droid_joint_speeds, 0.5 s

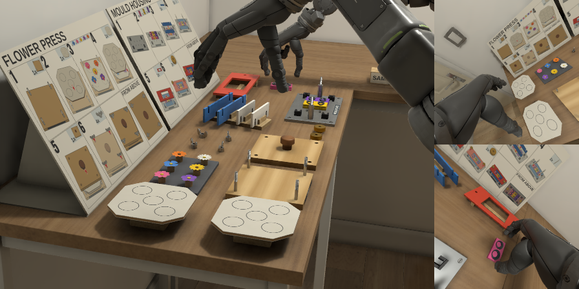R joints -42 106 40 79 106 -42 -6, 552 -538 849, 0 0 -100, 100 6 0, 66, tips 15 6 124, 24 87 125, 6 87 125, -10 40 66, -21 39 59. L joints 121 64 -75 107 83 -92 42, 499 305 1059, 0 0 -100, -100 0 0, 96, tips 15 12 123, 21 -106 124, 4 -106 125, -13 -107 122, -28 -104 102. Torso joints 175. Base. Camera 317 1259 1340, 21 -91 -37, -97 -23 3

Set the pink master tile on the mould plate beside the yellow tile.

[-0.02, 0.00, 0.00, 0.00, 0.00, 0.02, 0.00, 0.31, 0.000, 0.000, 0.000, 0.000, 0.000, 0.000, 0.000, 0.000, 0.000, 0.000, 0.000, 0.000, 0.000, 0.000, 0.000, 0.00, 0.00, 0.00, 0.00, 0.00, 0.00, 0.00, 0.00, 0.000, 0.000, 0.000, 0.000, 0.000, 0.000, 0.000, 0.000, 0.000, 0.000, 0.000, 0.000, 0.000, 0.000, 0.000, 0.000, 0.000, 0.000, 0.000]
